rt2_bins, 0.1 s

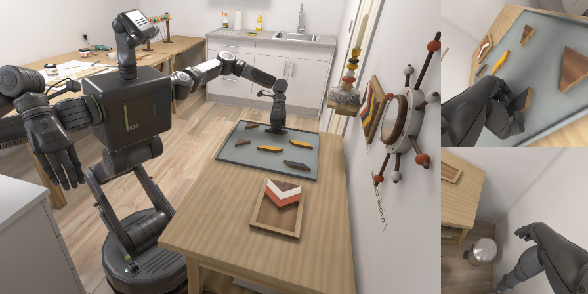R 331 -339 258, 0 0 -100, 100 0 0, 96, tips 15 -12 123, 21 106 124, 4 106 125, -13 107 122, -28 104 102. L 315 601 14, 16 8 -98, -44 90 0, 13, tips 17 -26 107, 17 -65 108, 6 -44 74, -10 -40 66, -22 -40 59. Base. Camera 964 -464 663, -59 61 -53, 71 71 2

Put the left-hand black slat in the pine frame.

0 128 128 128 128 128 128 0 128 128 128 128 128 128 128 128 128 128 128 128 128 128 128 128 128 128 128 128 128 226 129 127 127 129 128 127 128 128 126 128 128 126 129 128 127 128 128 128
